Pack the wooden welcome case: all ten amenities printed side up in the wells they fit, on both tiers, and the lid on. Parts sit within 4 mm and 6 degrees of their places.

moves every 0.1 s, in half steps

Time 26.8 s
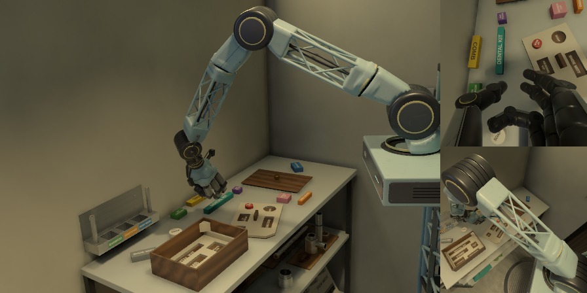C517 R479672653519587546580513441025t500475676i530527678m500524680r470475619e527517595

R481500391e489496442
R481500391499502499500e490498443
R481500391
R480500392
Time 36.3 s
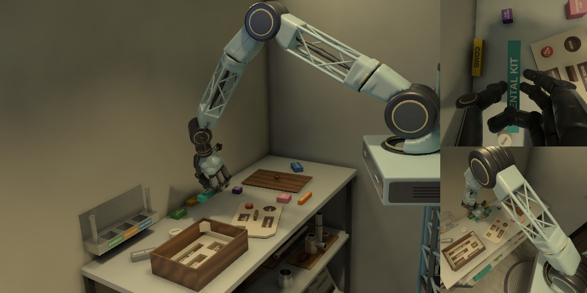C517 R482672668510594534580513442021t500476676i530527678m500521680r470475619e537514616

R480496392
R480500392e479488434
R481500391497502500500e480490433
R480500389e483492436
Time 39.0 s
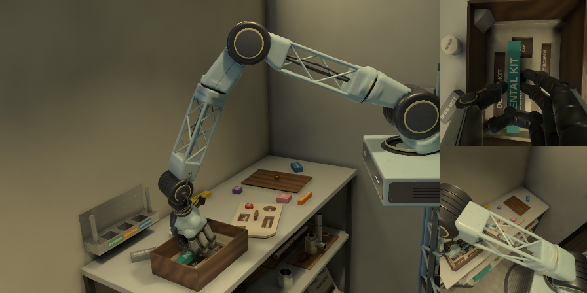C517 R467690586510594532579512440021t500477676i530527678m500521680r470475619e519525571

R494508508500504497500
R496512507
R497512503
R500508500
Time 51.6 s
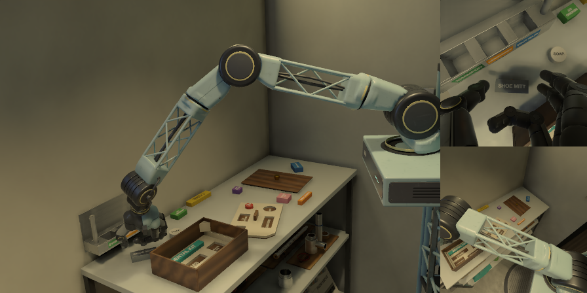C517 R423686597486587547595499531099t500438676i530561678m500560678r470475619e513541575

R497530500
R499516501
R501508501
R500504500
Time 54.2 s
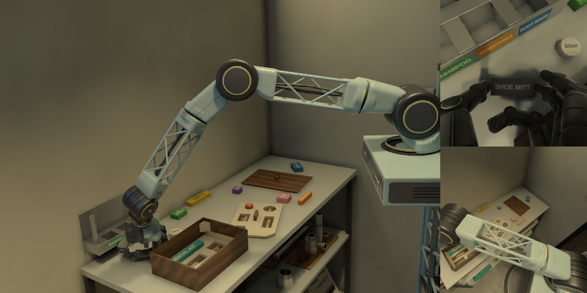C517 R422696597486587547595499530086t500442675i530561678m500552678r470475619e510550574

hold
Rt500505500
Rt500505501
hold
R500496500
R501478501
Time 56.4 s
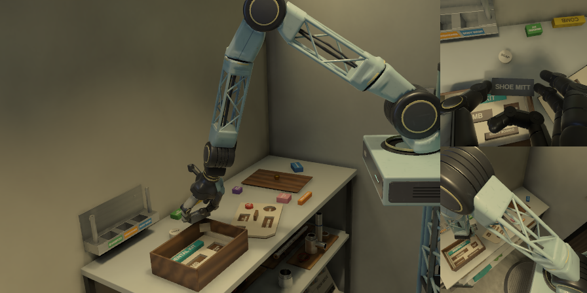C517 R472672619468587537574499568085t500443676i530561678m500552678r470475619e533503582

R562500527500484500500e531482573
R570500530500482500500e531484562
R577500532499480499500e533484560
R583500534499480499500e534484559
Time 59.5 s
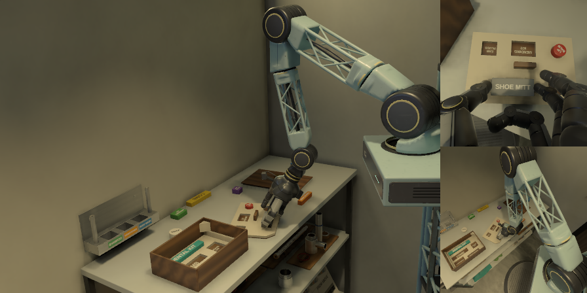C517 R535694646454587515527497596085t500443676i530561678m500552678r470475619e554518643

R500508500
R500508500
hold
hold
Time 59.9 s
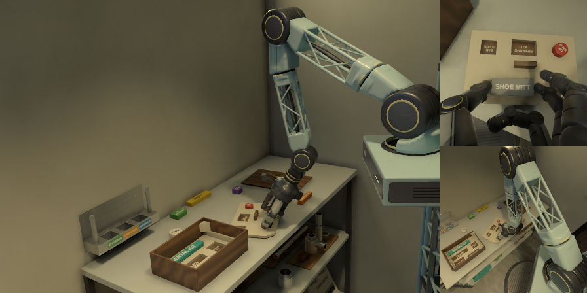C517 R535695646454587515527497596085t500443676i530561678m500552678r470475619e553520643

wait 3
Rt500492499m500507500
Rt500490499
Rt500490499m500507500
Rt500495500m500506500
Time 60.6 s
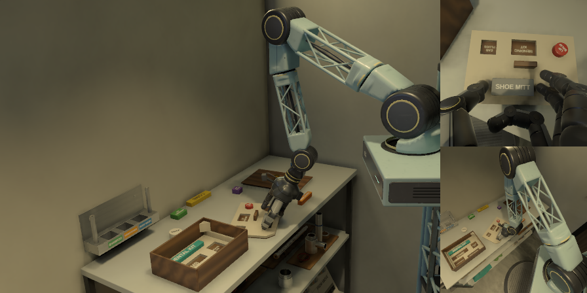C517 R535695646454587515527497596099t500436675i530561678m500558678r470475619e553520643

Rt500501500m500503500
Rm500501500
hold
hold
hold
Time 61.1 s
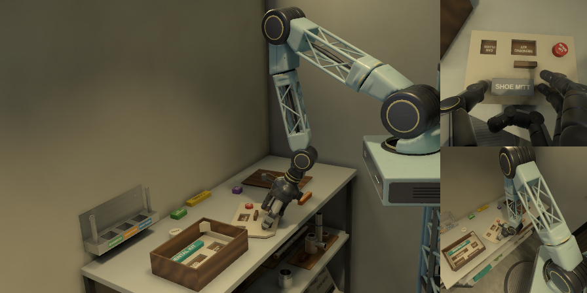C517 R535695646454587516527497596101t500436675i530561678m500561678r470475619e553520643

R500488500
R500478500
R500476500
R500480500
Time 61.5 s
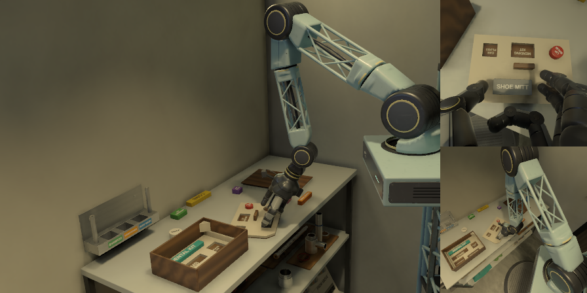C517 R535691646453587516527497596101t500436675i530561678m500561678r470475619e555516642

R500488500
hold
hold
hold
Rt500511500i500493500m500493500
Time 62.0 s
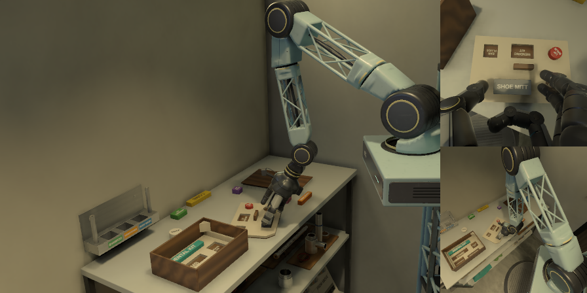C517 R535690646454587515527497596101t500437675i530560678m500561678r470475619e556514641

Rt500508501
Rt500508501m500495501
Rt500506502i500496501m500496501
Rt500506501i500496501m500496501
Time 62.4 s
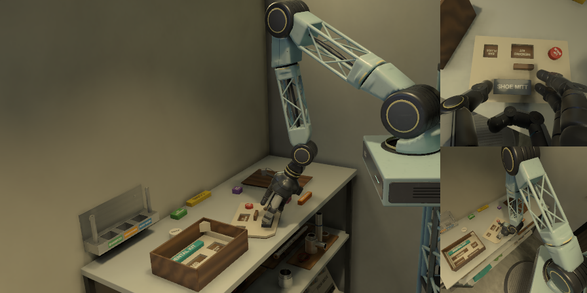C517 R535690646454587516527497596084t500446677i530553678m500554679r470475619e556514641

Rt500507501i500496501m500496501
Rt500507501i500495501m500496501
Rt500507501i500495501m500495501
Rt500507500i500495500m500495500
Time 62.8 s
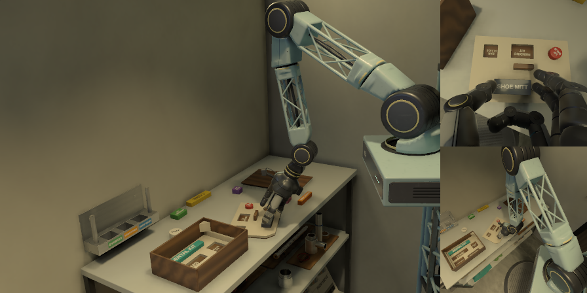C517 R535690646454587516527497596071t500454678i530547679m500548680r470475619e556514641

Rt500507500i500494500m500495500
Rt500507500i500495500m500495500
Rt500507500i500495500m500495500
R500498500t500520499i500487500m500488500
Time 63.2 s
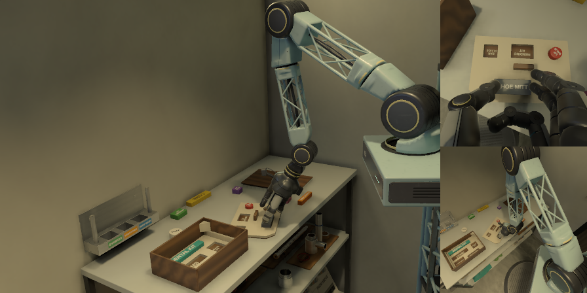C517 R535690646454587516527497596057t500462678i530541679m500542680r470475619e556514641

R497482503t500520499i500487500m500488500
R488468511500504500500t500520498i500488500m500488500
R462472533499514501500i500488499m500488500
R436486555500524503500t500507499i500488499m500488499e492486480
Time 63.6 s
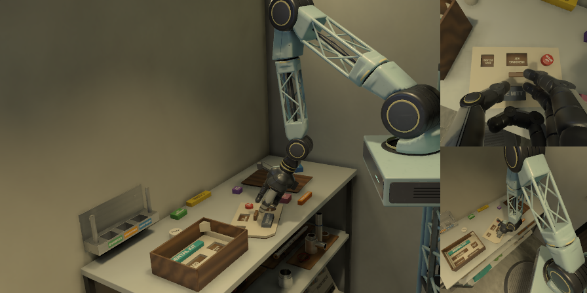C517 R530685651454587518534498594021t500483676i530525679m500527680r470475619e559509639

R423498568500530503500m500487499e478498477
R421500570500532503500t500502500m500487498
R419500572500532503500
R418500573503532503500m500495499
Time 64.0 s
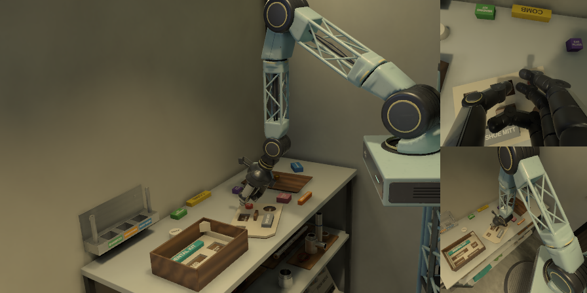C517 R512684667457586528555499584005t500485676i530519678m500514679r470475619e554510636

R418500573503532503500
R419498572503532503500
R420498573503532503500
R419500572503532503500e439536450
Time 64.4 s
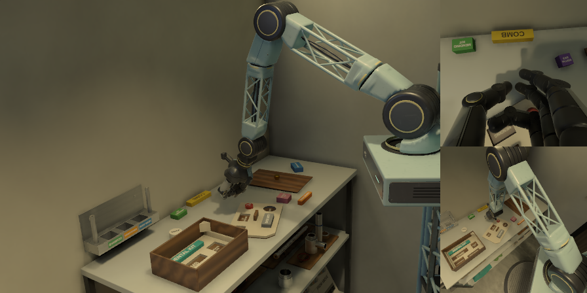C517 R495684683463585538573500568004t500485676i530519678m500513678r470475619e546515630

R416500572503532503500
R419502572504532502500
R420500573506532503500
R422500569506530503500
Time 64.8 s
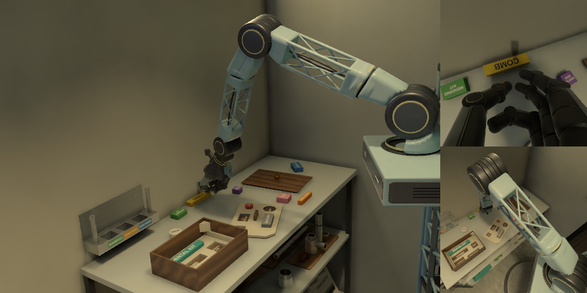C517 R477684698472584547587502550004t500485676i530519678m500513678r470475619e532525619

R431502561504526502500
R442506550504522502500
R465512530504514502500
R487518512
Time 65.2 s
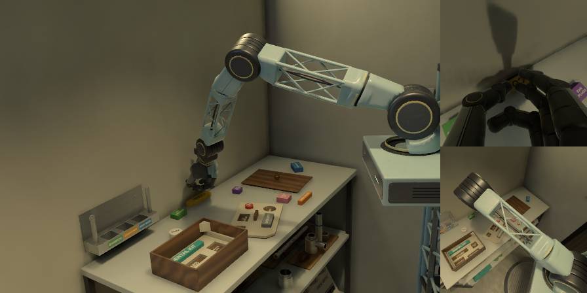C517 R467686707477583551593502538004t500485676i530519678m500513678r470475619e521540608

R501514504
R503510503
hold
hold
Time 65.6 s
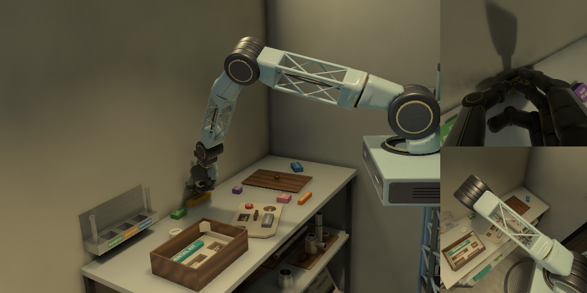C517 R467688707477582552593502538004t500485676i530519678m500513678r470475619e520542607

hold
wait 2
R501512499
R503524500
R501526501
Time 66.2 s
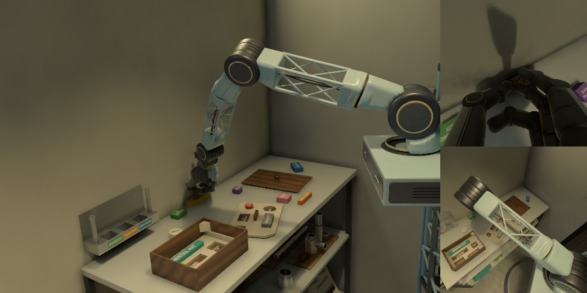C517 R467691707477582552593502538004t500485676i530519678m500513678r470475619e519544608

R501518499
R507506490
R515504481
R518504475
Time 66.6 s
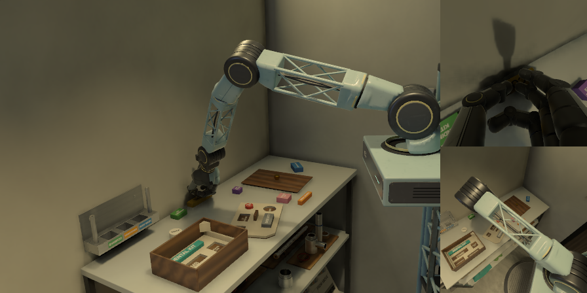C517 R468693706477582552593502538004t500485676i530519678m500513678r470475619e519544608

R520504472500500500500
R520504472
R520502475t500499500
R519502474
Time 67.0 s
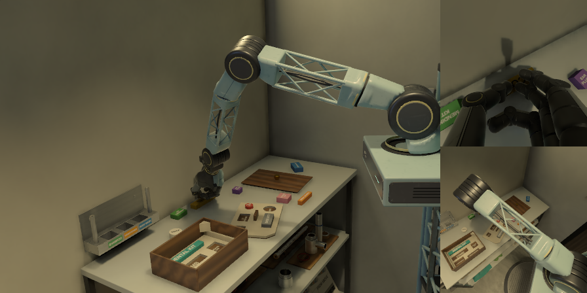C517 R472693700477582553593502538004t500485676i530519678m500513678r470475619e520541607

R519504474
R519502474
R517502478
R510502488t500501500
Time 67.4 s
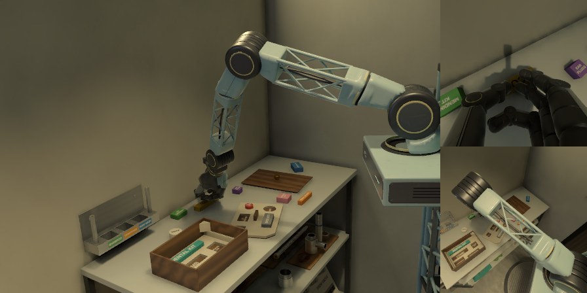C517 R476693695477582553593502538004t500485676i530519678m500513678r470475619e521538605

R504500496
R500488500t500502500
R500476500
R499470499t500500501
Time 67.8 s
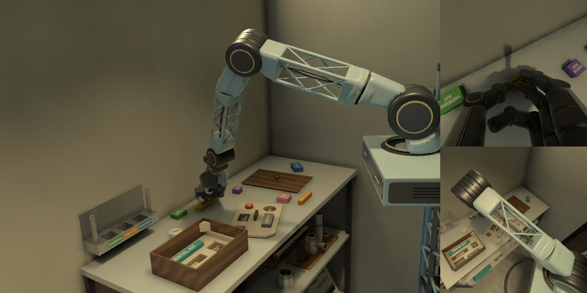C517 R477690695477582552593502538003t500486676i530519678m500513678r470475619e521535605

R500474500t500499500
R500486500
hold
R500500500
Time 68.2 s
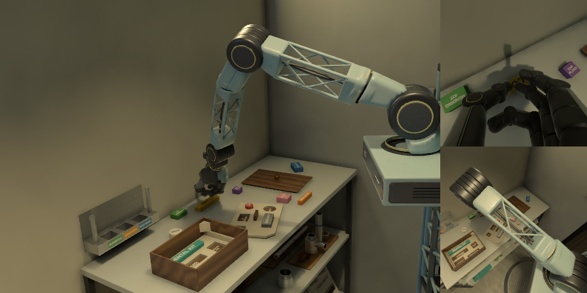C517 R477687694477582552593502538004t500485676i530519678m500513678r470475619e522533604

hold
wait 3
Rt500484500i500509500m500508499
hold
Rt500483500i500510499m500509499
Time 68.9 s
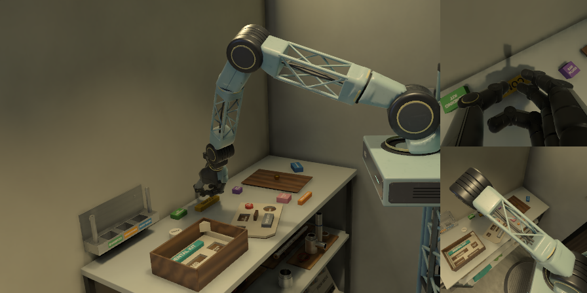C517 R477687695477582552593502538018t500476676i530524678m500518677r470475619e522533604

Ri500508500m500511501
Rt500494500m500512501
Rm500510501
hold
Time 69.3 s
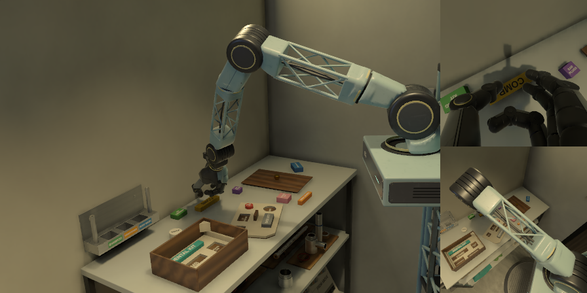C517 R477687695477582552593502538040t500466676i530532678m500530678r470475619e522533604

hold
hold
R500488500500496500500
R501478501500490500500
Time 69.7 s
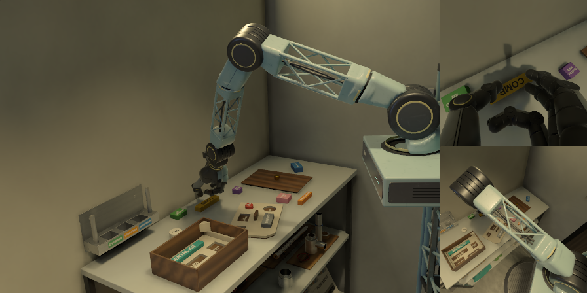C517 R477685695476582552592502540043t500465676i530532678m500532678r470475619e522532604

R503482503499478499500e534466550
R503494503499466499500
R500502503499460499500
R501500504499458499500
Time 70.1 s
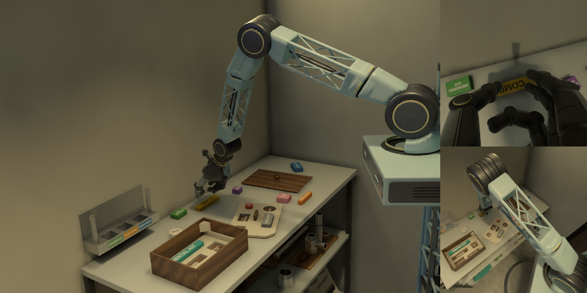C517 R477684695466583545580500561043t500465676i530532678m500532678r470475619e532525618

R500500503497458500500
R498498504497458500500
R500498506497458500500
R501500504499458499500
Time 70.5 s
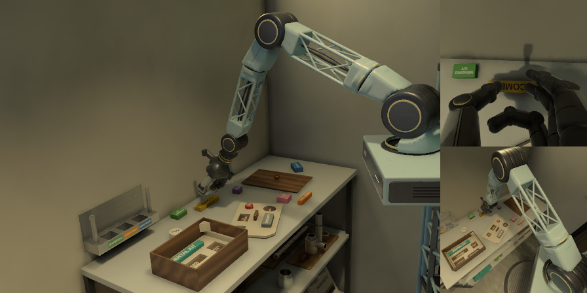C517 R477684696455584532558499582043t500465676i530532678m500532678r470475619e547523639

R501500504499458499500
R498500504497458500500
R500500506497460500500
R500500506499460499500
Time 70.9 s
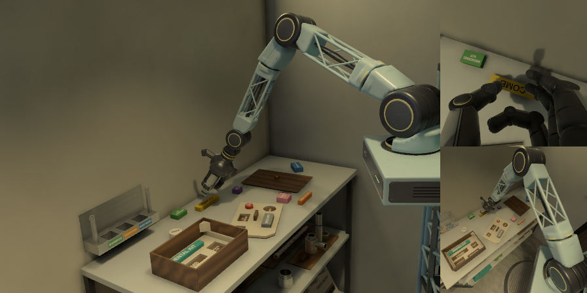C517 R477685696450585518531498595043t500465676i530532678m500532678r470475619e565527657

R500500503499460499500
R500500506499460499500
R501500507499458499500e610576583
R497502506500452500500
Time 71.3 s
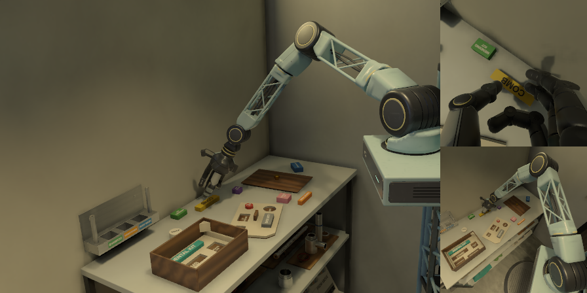C517 R476685697449586502501498600043t500465676i530532678m500532678r470475619e585538674

R497502503499448501500
R498504507500444500500e584616556
R500504508500440500500
R496506504500440500500
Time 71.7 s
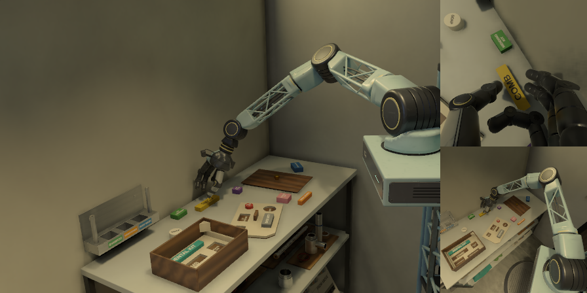C517 R476686697453586481459498591043t500465676i530532678m500532678r470475619e602560685

R498508504500442500500
R497510503501446499500
R496512501501450499500
R496510498501458499500e469548494
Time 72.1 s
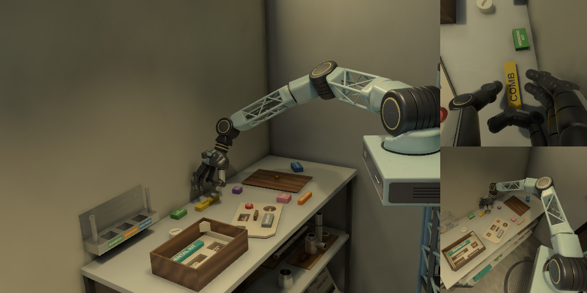C517 R476688697464587465427497568043t500465676i530532678m500532678r470475619e600576686

R497510500500470500500
R499512501500484500500
R500512500501494499500
R500508500501498499500
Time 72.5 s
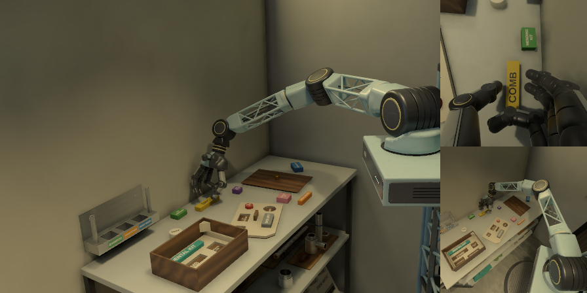C517 R476690697469587462420498560043t500465676i530532678m500532678r470475619e596582685

R500504500
hold
hold
hold
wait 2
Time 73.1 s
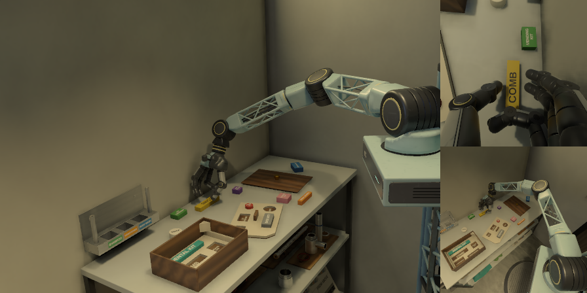C517 R476690697469587462420498560043t500465676i530532678m500532678r470475619e596582685

R499514499
R499526499501498501500
R499530499
R500522500
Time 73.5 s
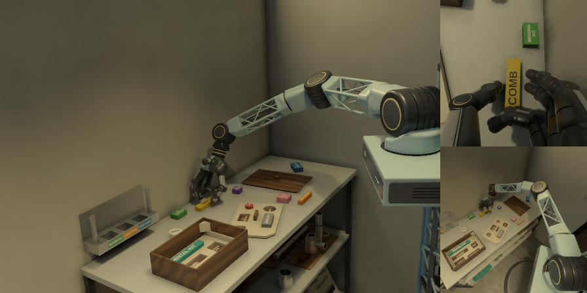C517 R476695697469587462419497559043t500465676i530532678m500532678r470475619e595585685

R500512500
hold
hold
hold
Rt500506500m500497501
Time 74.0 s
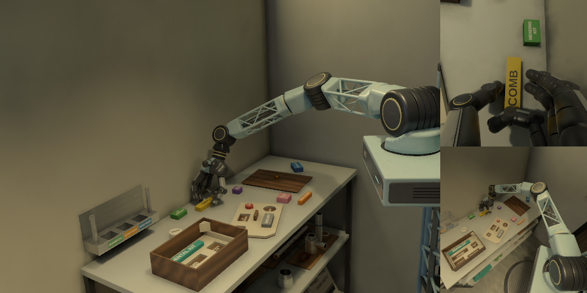C517 R476697697469587462419497559043t500466676i530532678m500532678r470475619e594586685

hold
Rt500506500m500496500
Rt500504500m500495500
Rm500495500
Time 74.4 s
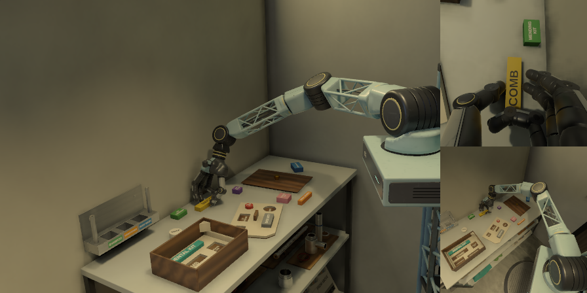C517 R476697697468587462419497559032t500472676i530532678m500528679r470475619e594586685

Rm500495500
Rm500495499
Rt500502500m500494498
Rm500493498
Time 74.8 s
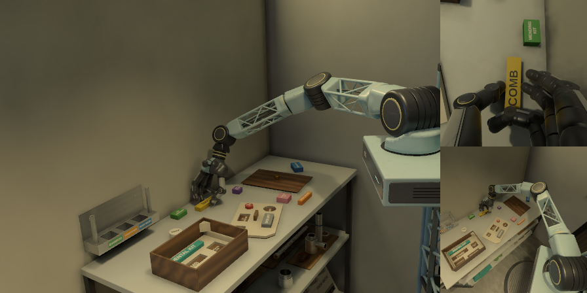C517 R476696697468587462419497559028t500472676i530532678m500524679r470475619e594586685

Rt500504499
Rt500505499
Rt500506498m500494498
R500496500t500507497
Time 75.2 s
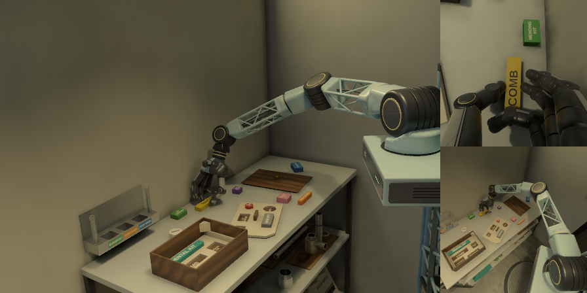C517 R476696697469587462419497559027t500473676i530532678m500524679r470475619e594586685

R500478500
R500456497e513476505
R499428484
R498412463
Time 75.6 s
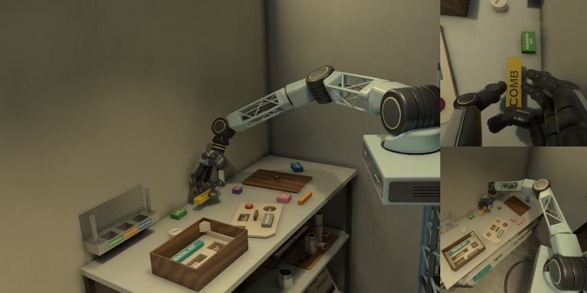C517 R475685695468587462420496559027t500474675i530532678m500525679r470475619e597580685

R495414428
R493430397e516426499
R490458377e507444496
R489478370497500500500
